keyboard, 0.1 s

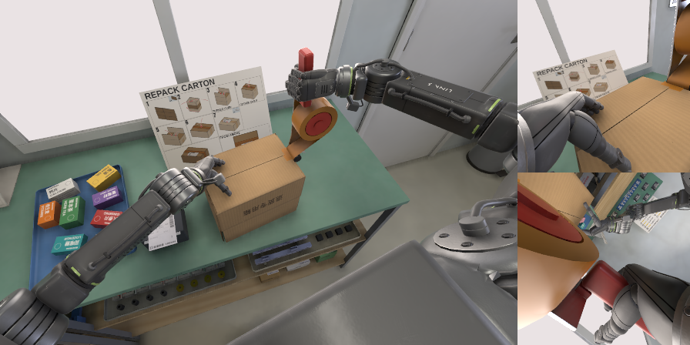R 65 344 525, -66 14 74, -74 5 -67, 10, tips -4 1 103, 14 24 72, 5 23 68, -7 19 66, -16 26 67. L -94 546 391, 47 86 20, 25 9 -97, 81, tips 16 10 104, 17 -88 105, 4 -89 106, -8 -92 101, -24 -87 86. Base. Head -26 53. Camera 1572, 0 80 60, 100 0 0

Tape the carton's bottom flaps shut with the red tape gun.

R> a1 r3 s1 l1 x2
